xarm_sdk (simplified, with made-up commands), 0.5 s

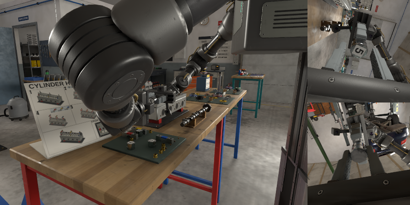R 409 -43 189, 9 100 0, -100 9 0, 31. L 410 -13 190, -10 -100 0, 0 0 100, 48. Base. Camera 197 679 343, 27 -94 -21, -96 -28 0
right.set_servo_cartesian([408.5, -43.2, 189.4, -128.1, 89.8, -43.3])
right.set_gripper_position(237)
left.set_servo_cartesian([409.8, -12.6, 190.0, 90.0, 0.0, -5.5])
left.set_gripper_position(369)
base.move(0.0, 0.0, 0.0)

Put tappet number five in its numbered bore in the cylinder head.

right.set_servo_cartesian([408.4, -42.3, 190.3, -136.7, 89.7, -51.8])
right.set_gripper_position(2)
left.set_servo_cartesian([409.2, -18.8, 190.5, 90.0, -0.1, -5.4])
left.set_gripper_position(60)
